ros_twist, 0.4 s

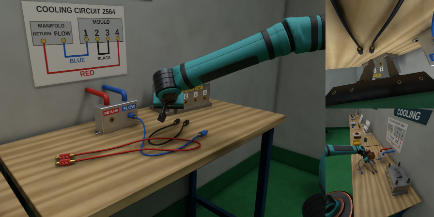R 645 -64 72, 28 -72 -64, 94 35 1, 34. Camera 238 853 383, 41 -86 -29, -90 -43 -2

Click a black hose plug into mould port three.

twist: {linear: {x: -0.091, y: -0.046, z: -0.010}, angular: {x: 0.01, y: -0.01, z: -0.60}}
gripper: {position: 0.034}
